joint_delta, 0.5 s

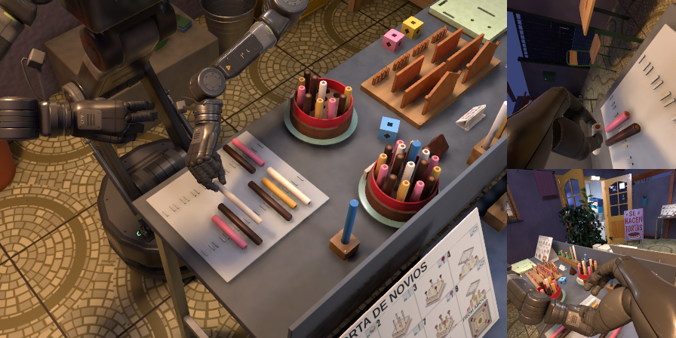R joints 24 64 -4 107 121 -63 5, 412 -248 1157, -15 78 -61, 88 39 28, 24, tips 15 27 124, 23 66 126, 7 66 125, -10 40 66, -21 39 60. L joints 64 8 -92 90 14 -49 15, 492 -143 904, 64 5 -77, -21 97 -11, 3, tips 15 -33 124, 16 -57 125, 6 -44 64, -10 -41 57, -21 -41 51. Torso joints 355. Base. Camera 1104 -602 1932, -45 42 -79, 68 73 0

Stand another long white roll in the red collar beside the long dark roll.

R499500501499501499499500t500500500i500500500m500499500l500500500 L506689635705652420616497t501490497i502509497m500499499r500498499l500500500 B500500500
